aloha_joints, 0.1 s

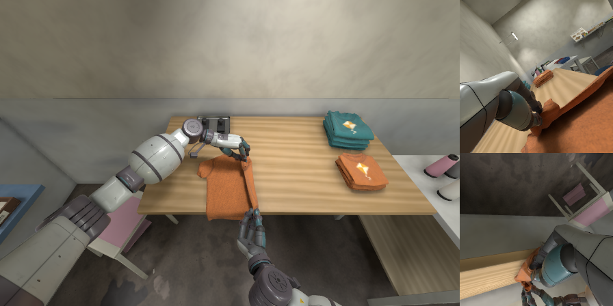R joints 8 35 -48 132 -41 -54 -77, 460 -91 31, 98 -21 5, 17 60 -79, 0, tips 18 46 154, 29 62 155, 7 61 155. L joints 63 27 -50 81 107 -59 -72, 707 -56 65, 0 -50 -86, 4 86 -50, 0, tips 21 -50 154, 33 -66 156, 5 -64 155. Torso joints 488. Base. Head 0 48. Camera 189 0 672, 67 0 -74, 0 -100 0
[1.104, 0.464, -0.877, 1.406, 1.876, -1.025, -1.264, 0.00, 0.021, -0.050, 0.154, 0.033, -0.066, 0.156, 0.005, -0.064, 0.155, 0.135, 0.611, -0.833, 2.305, -0.709, -0.939, -1.335, 0.00, 0.018, 0.046, 0.154, 0.029, 0.062, 0.155, 0.007, 0.061, 0.155, 0.488, 0.000, 0.000, 0.000, 0.000, 0.837]

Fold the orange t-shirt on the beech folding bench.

[1.084, 0.459, -0.858, 1.387, 1.900, -1.031, -1.307, 0.00, 0.025, -0.082, 0.140, 0.028, -0.043, 0.146, 0.006, -0.053, 0.150, 0.158, 0.589, -0.869, 2.286, -0.738, -1.024, -1.445, 0.00, 0.025, 0.078, 0.141, 0.028, 0.041, 0.146, 0.007, 0.051, 0.149, 0.488, 0.000, 0.000, 0.000, 0.000, 0.837]
